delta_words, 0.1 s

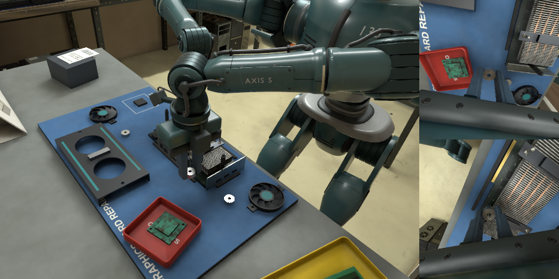R -18 477 677, 0 100 0, -13 1 -99, 21. L -17 445 453, 1 100 -1, 82 0 58, 21. Base. Camera 544, 3 63 78, 100 -5 0

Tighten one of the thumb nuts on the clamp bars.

R down 1 near 1 cw 30 close 21 L right 0 close 21 B500500500
